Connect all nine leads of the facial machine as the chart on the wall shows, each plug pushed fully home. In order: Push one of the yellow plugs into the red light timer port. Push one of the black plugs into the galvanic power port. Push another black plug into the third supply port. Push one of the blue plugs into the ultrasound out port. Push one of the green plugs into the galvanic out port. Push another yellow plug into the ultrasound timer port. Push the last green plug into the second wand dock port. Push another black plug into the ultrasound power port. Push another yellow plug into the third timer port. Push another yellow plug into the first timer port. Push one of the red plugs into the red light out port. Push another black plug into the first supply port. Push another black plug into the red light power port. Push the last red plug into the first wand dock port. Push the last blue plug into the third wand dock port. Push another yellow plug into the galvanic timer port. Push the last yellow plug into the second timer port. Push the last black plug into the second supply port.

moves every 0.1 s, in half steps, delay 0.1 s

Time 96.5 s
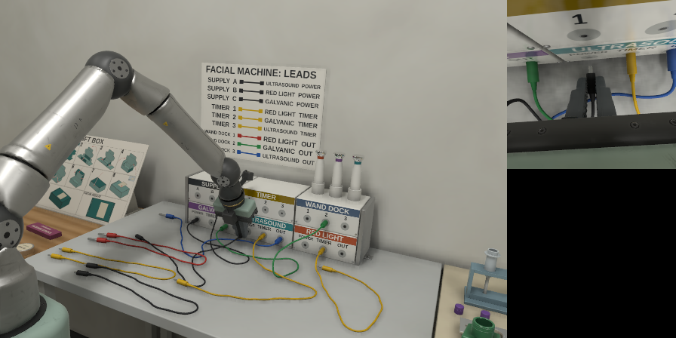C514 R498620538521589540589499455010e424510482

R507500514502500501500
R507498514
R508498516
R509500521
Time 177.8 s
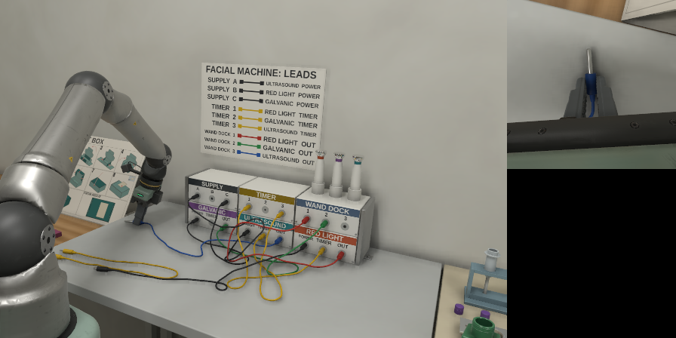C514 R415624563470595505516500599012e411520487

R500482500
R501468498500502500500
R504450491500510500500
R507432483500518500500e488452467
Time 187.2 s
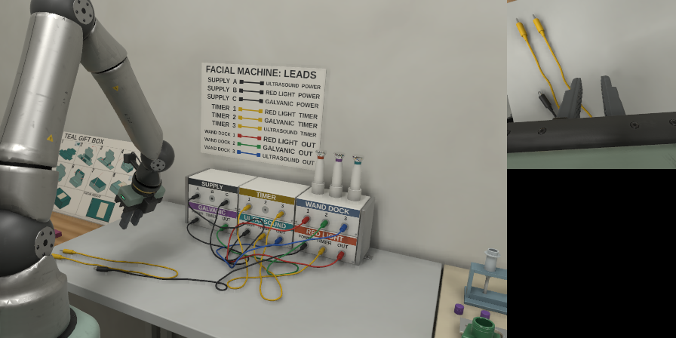C514 R420604509459586529558500582023e417482444

R390514498502468505500
R395514498502470505500
R408518499502472505500
R425524497500478504500
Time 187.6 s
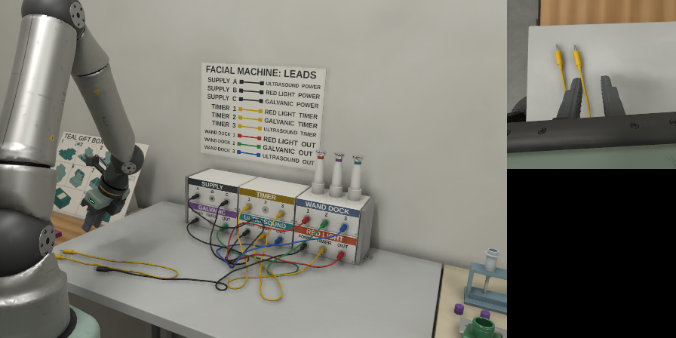C514 R396607509450584520536500593023e412484448

R452528500501486503500
R474528500502492501500
R491518501
R498506499
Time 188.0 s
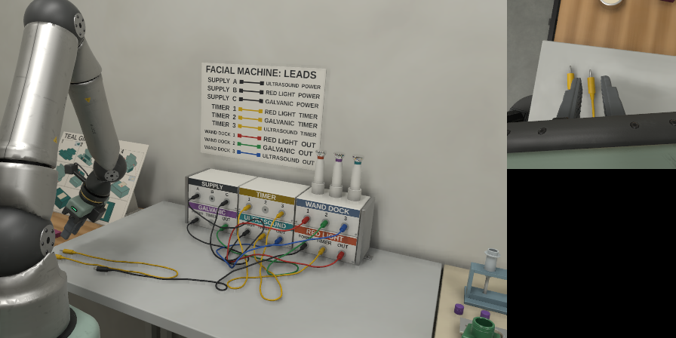C514 R384614509446583514524500597023e410487455

hold
hold
R500518500
R501534498
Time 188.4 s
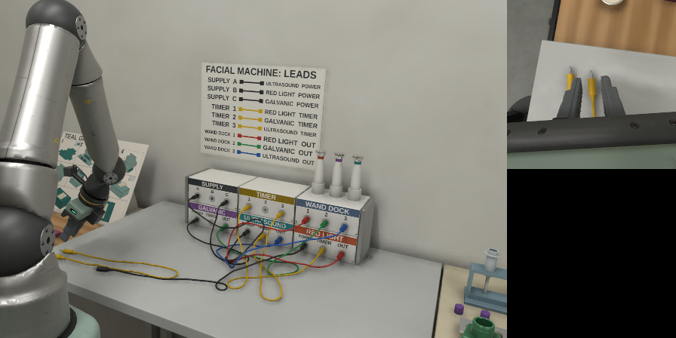C514 R384614509446583514524500597023e410488456

R501542498e499522534
R498538499
R498526499
R502514501
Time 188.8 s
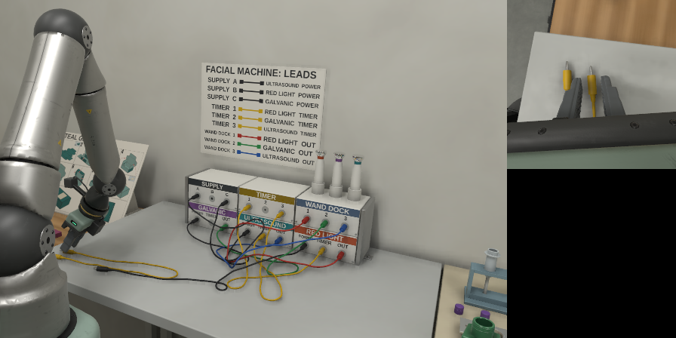C514 R384623508446583514524500597023e411492462

hold
R500502500
R500500500500500500477
hold
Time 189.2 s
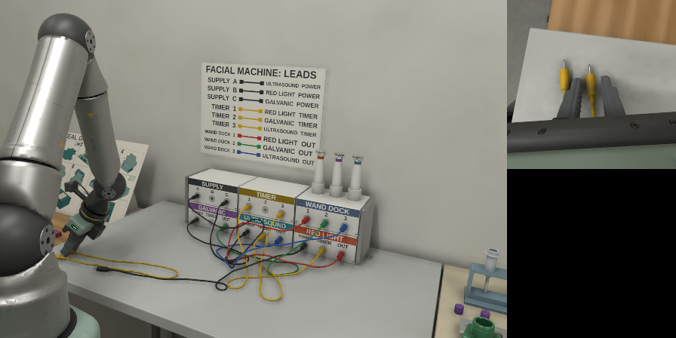C514 R384624508446583514524500597023e411493463

R500500500
hold
hold
R500498500
R500494500
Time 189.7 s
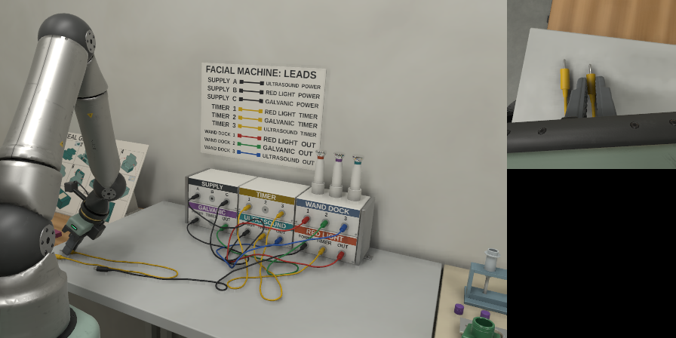C514 R384624508446583514524500597010e411493463

R500484500
R502472501500502500500
R506458502500510500500
R510446506500520500500
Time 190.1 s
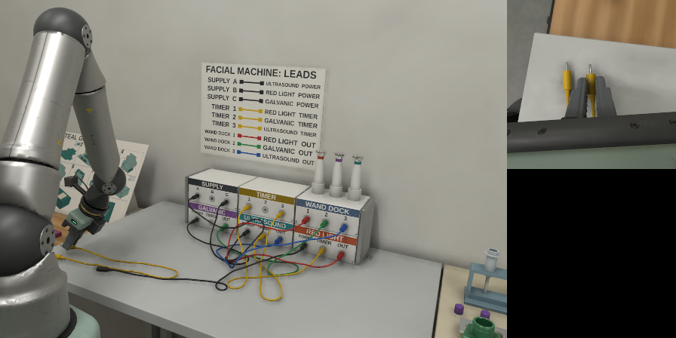C514 R384618509446583516528500596010e410489458

R517434511500528500500
R524428514500532500500
R532428517500534500500
R538432518499534502500
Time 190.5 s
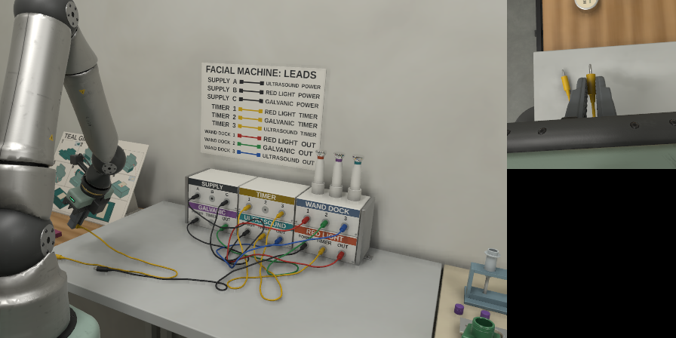C514 R389604511451583526547500588010e410483446

R547438522499536502500
R556446527500536500500
R563460530501536498500
R571472531500536500500
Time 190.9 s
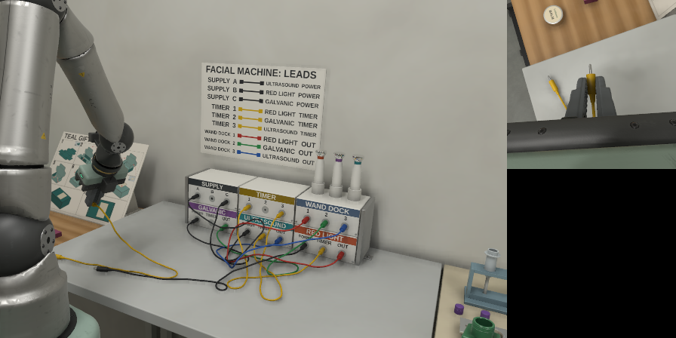C514 R402590517461583540571500570010e411477432

R576484531500534500500
R577492534500534500500
R577498534500536500500
R580500533501536498500
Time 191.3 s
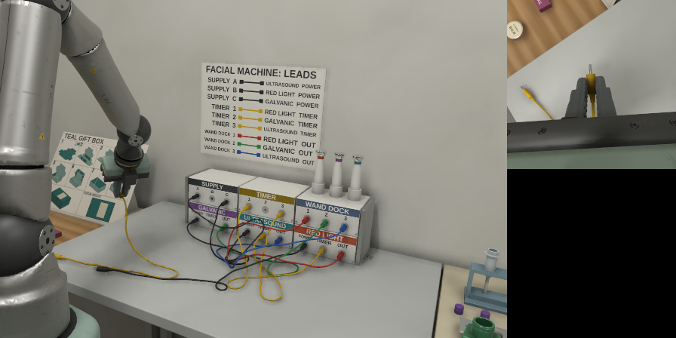C514 R419588524472583549588501548010e413478433

R578500530499536497500
R578500532500536500500e498508525
R578500532500536500500
R578502532501534498500
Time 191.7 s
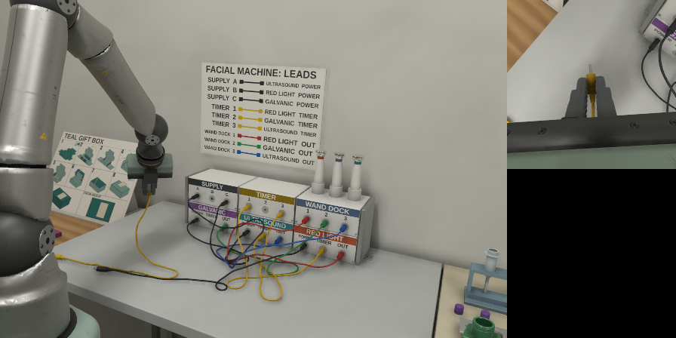C514 R436588531487583554597501522010e414480439

R578508530501536498500
R579516528500536500500
R571526527500536500500
R566538525501536498500
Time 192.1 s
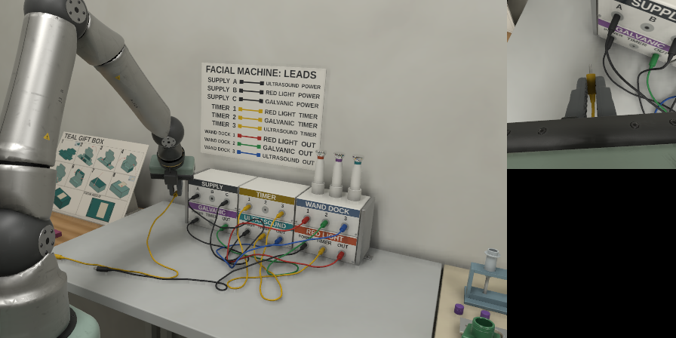C514 R454592538502583555600501495010e415484447

R554554522501536498500
R542566519500534500500
R532570522500534500500
R528568527501534498500e508542559
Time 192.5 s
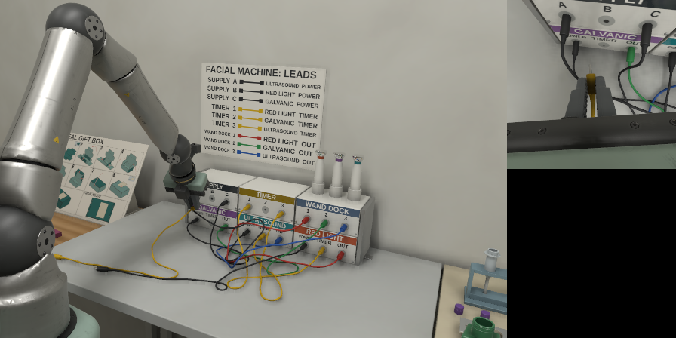C514 R464605543517583553595500468010e419491460

R523562529501526498500e510542554
R518554529500518500500e519540544
R517542522
R509532519
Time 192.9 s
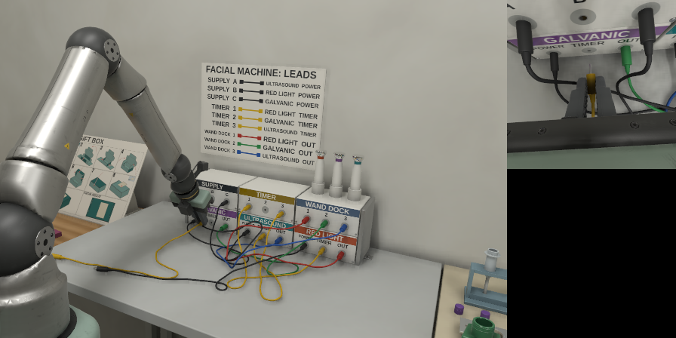C514 R468617549525583550589500455010e422500470

R506518511
hold
hold
hold
R500502504498500499500
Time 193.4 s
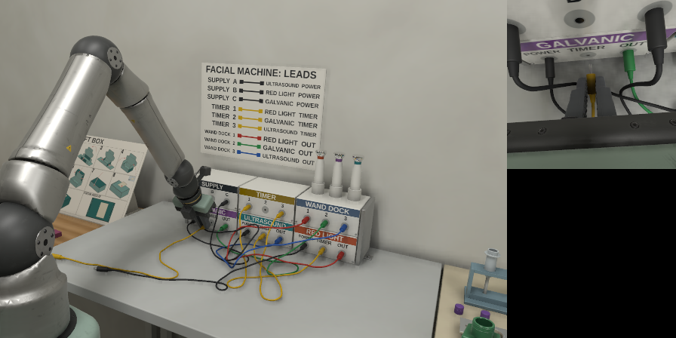C514 R469619550525583550589500455010e421502472

R501504509
R504504510499500497500e496508509
R505502513e487510512
R506500518e485512515
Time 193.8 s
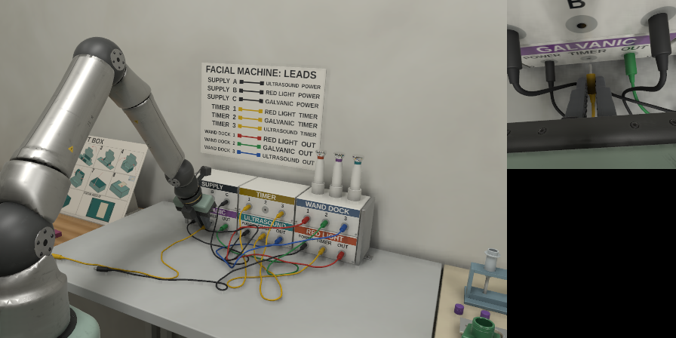C514 R470620552526583550589499455010e421503474

R508500518
R510500517
R511500520
R514500525
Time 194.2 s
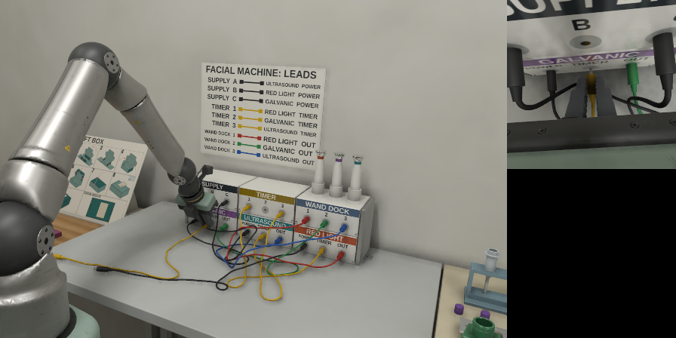C514 R471620555526583549589499455011e418505476

R515500528
hold
hold
R503502508
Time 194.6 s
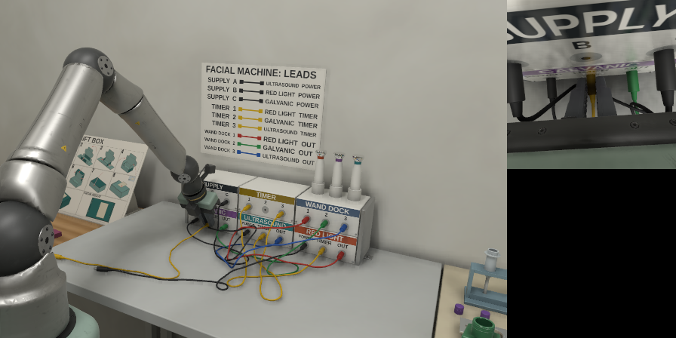C514 R472620556525584548589499455011e415508479

R499502497
hold
R498502495
hold
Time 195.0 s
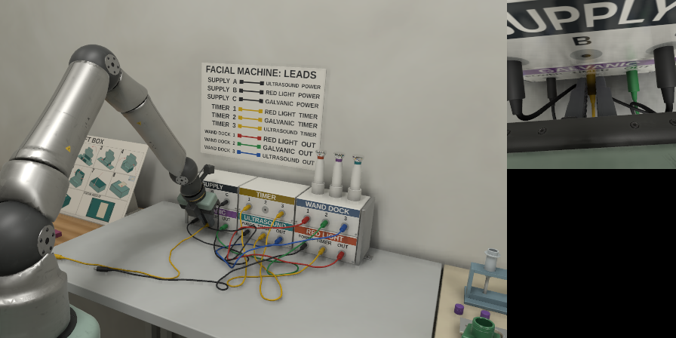C514 R472620556526583550589499455011e419506477

hold
R499502497497500501512
R498502499
R497500501500500500500
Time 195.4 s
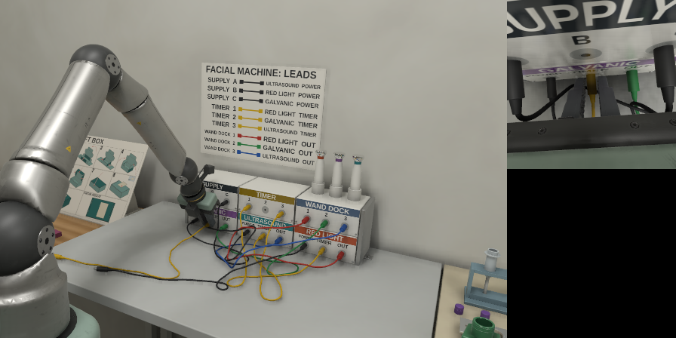C514 R472620556526583549589499454023e417506477

R499496497
R496482490
R488470482500496500500
R481460473497488501500
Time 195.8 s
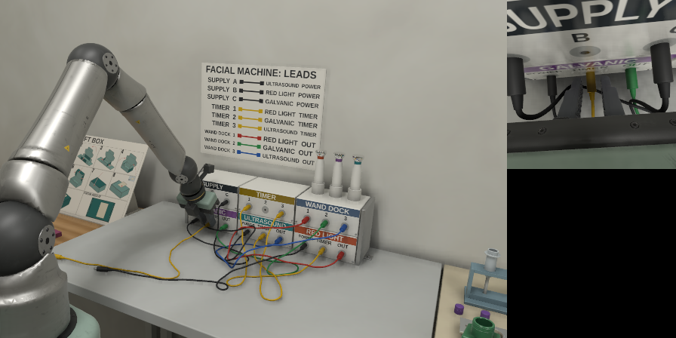C514 R471618555526583549589499454023e417505476

R474454463497478501500
R464450457495468502500
R460450449495464502500
R452454448495464502500e491456438
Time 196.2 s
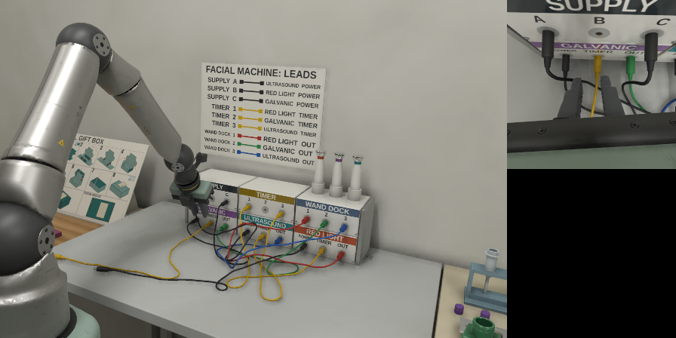C514 R464607546515585551596499473023e417492462

R450456447495464502500
R443462450493464501500
R438468451494464500500
R430476454494464500500
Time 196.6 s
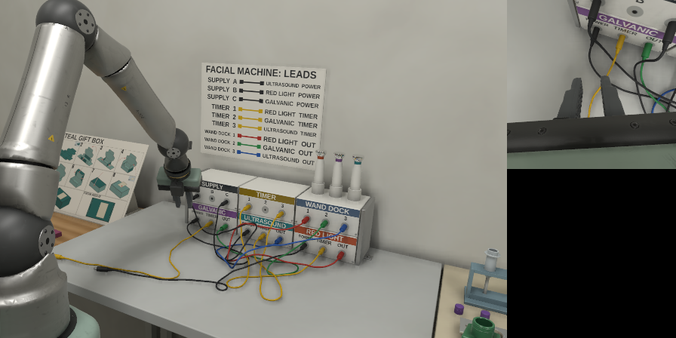C514 R454598536502586551600499496023e415486452

R424484458493464501500
R422492464494464500500
R421496465496464500500
R419500465496464500500
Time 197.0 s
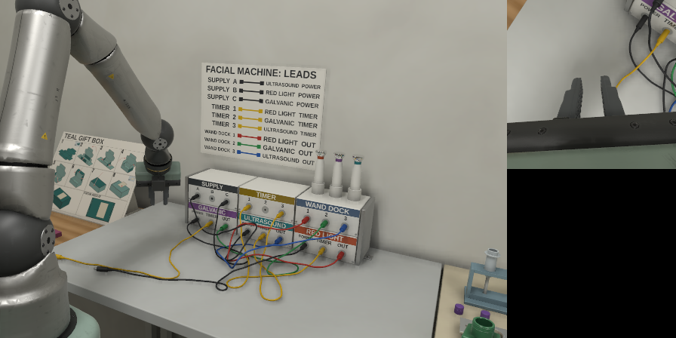C514 R435594526488589545596499528023e412480439

R419502467494464498500
R420502469494464498500
R420500469494464498500
R420500467494464498500
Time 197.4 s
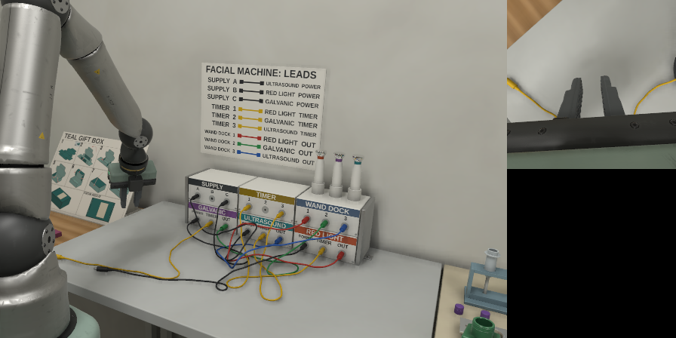C514 R417594518478590537585499553023e410478434

R419500467496464498500
R421504465496464498500
R423506466494464498500
R425514467495464496500
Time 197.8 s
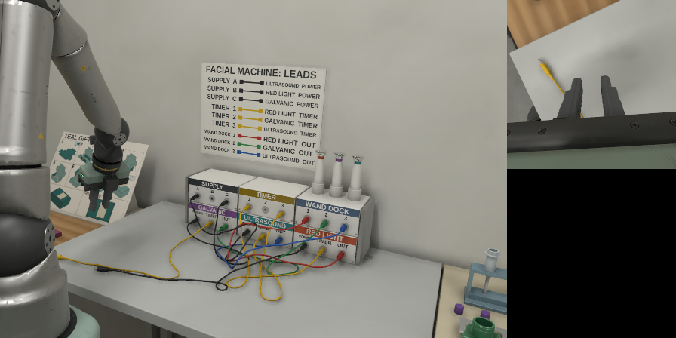C514 R401595512472592528569500572023e408477432

R427526468497464497500e478504511
R437542470497464497500e475510529
R450556473497466497500
R465558479497470497500
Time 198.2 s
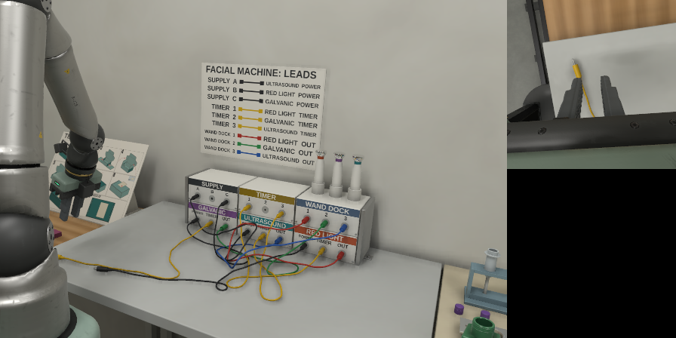C514 R384602504468594515544500590023e403479437

R478554485499474497500
R489546491500484500500
R495536496500492500500
R497518497
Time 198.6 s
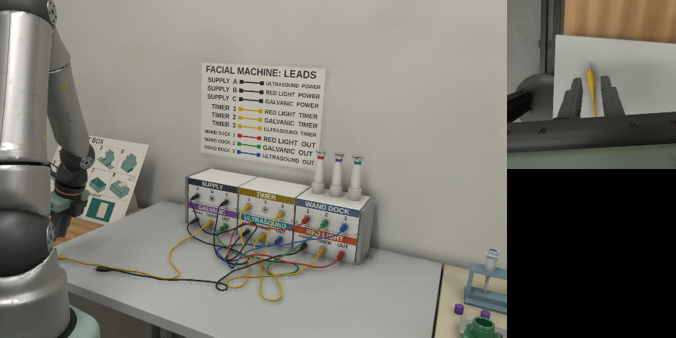C514 R380613501467594510529500596023e402483445

hold
hold
hold
R502518501
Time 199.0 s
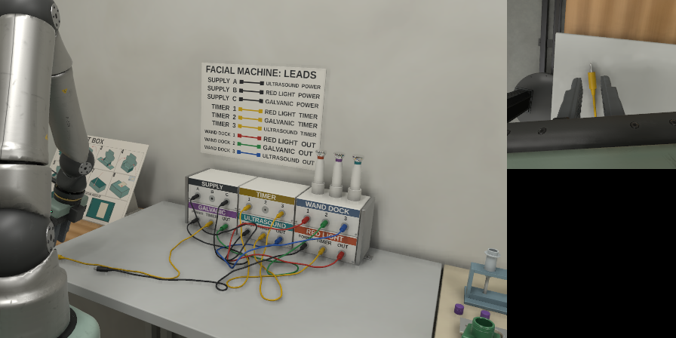C514 R380615501467594509528500596023e402483447

R502534501500498500500
R502540501
R500534500
R501524498
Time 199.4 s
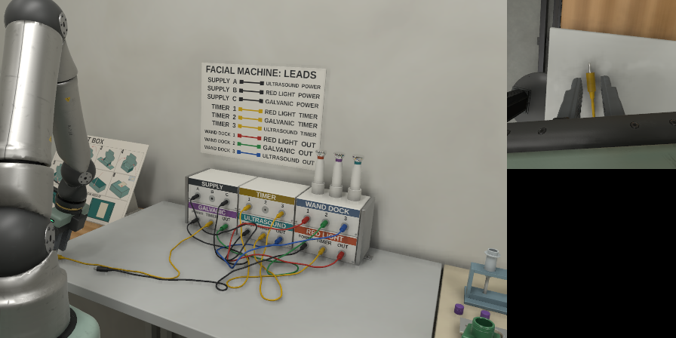C514 R380622501467594509527500596023e402486452

R500514500
R500506500
hold
hold
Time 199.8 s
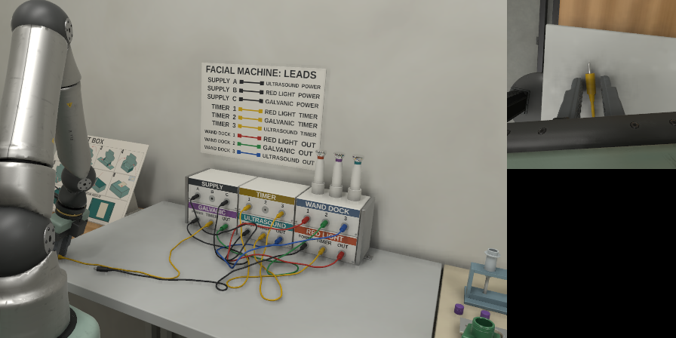C514 R380625501467594509527500596023e403488456

R500500500501500498477
hold
R500500500500500500500
hold
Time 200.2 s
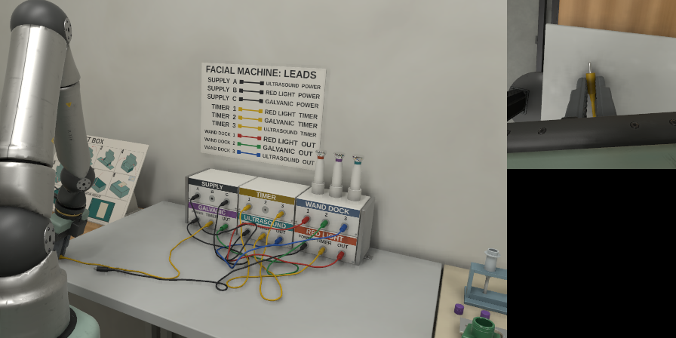C514 R380625501468594509527500596010e403488456

hold
R500498500
R500494500
R500482500
R500468500500502500500
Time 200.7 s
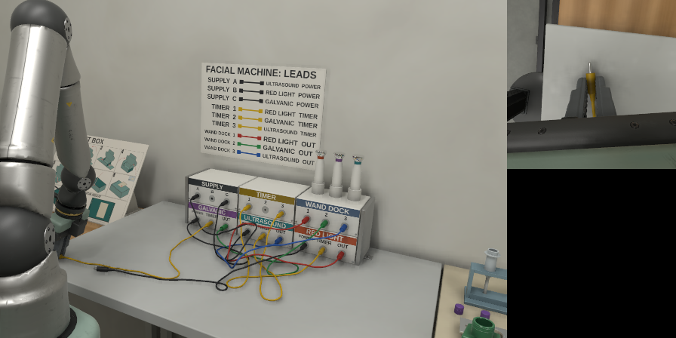C514 R380624501468594509527500596010e403487454

R506450502500510500500
R516434504500520500500
R529418508500528500500
R541408510500534500500
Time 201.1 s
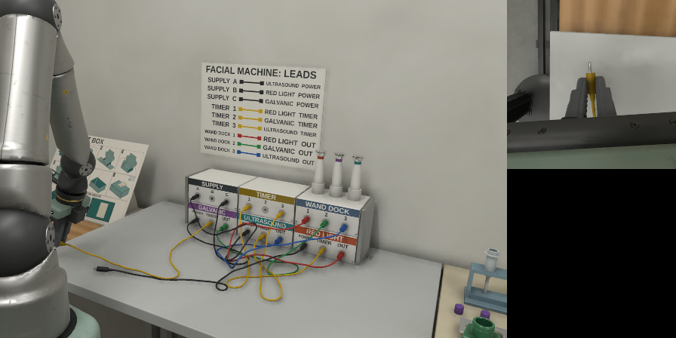C514 R382611501469594513537500593010e403480440

R555410514500536500500
R569420517500536500500
R585442520500536500500
R597462522500538500500
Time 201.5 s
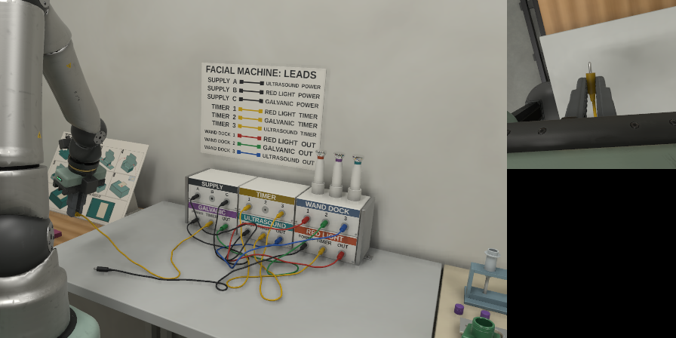C514 R393594504473594520558500581010e407476427

R603482523500538500500
R606494522501536498500
R608498523501536498500
R608500523500536500500e504506532
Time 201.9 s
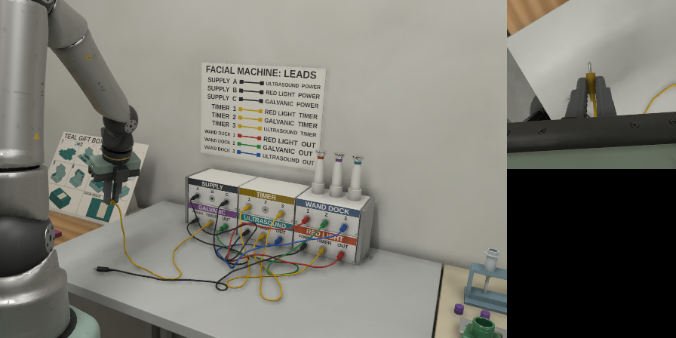C514 R419588509480594528581500559010e411476427

R608500523500536500500
R608500523501536498500
R610500521501538498500
R608500521500538500500
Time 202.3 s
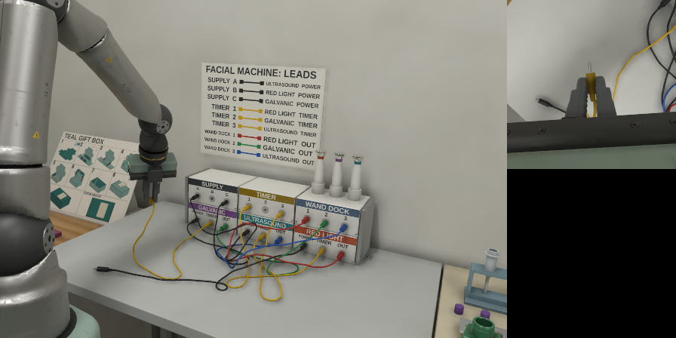C514 R443588514489594532594500534010e413478435

R608500521500536500500
R608500521501536498500
R608500521501536498500
R608500521500536500500
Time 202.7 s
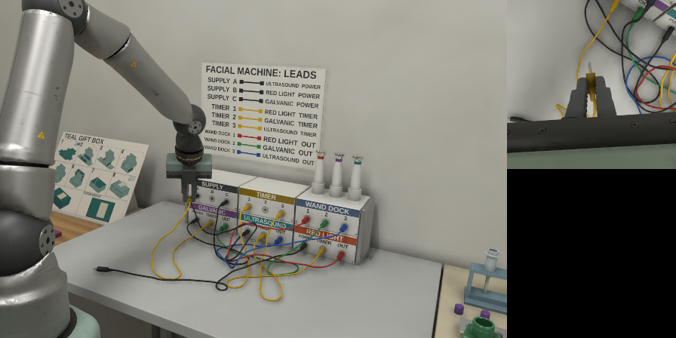C514 R467588519498594534600500506010e418483446

R608500521500536500500e521534559
R608502521501536498500
R605512519501536498500
R601522518501536498500
